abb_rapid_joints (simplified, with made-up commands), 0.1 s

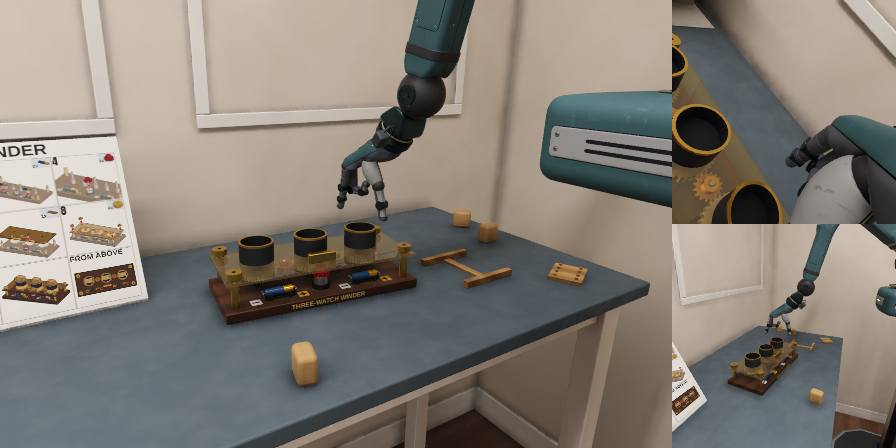R joints -14 45 120 -22 0, 549 140 140, 0 0 -100, 97 25 0, 64, tips 15 -7 124, 15 101 125, 6 43 75. Torso joints 826. Base. Camera -186 591 385, 84 -45 -31, -48 -88 1
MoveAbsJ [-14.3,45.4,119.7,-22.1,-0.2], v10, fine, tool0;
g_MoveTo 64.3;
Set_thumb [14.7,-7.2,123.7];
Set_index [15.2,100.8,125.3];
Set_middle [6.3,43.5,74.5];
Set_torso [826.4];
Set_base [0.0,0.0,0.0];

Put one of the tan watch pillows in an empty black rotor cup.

MoveAbsJ [-16.5,43.1,121.0,-21.0,-1.8], v150, fine, tool0;
g_MoveTo 45.5;
Set_thumb [15.2,8.0,124.1];
Set_index [15.1,90.8,125.4];
Set_middle [6.2,43.5,74.0];
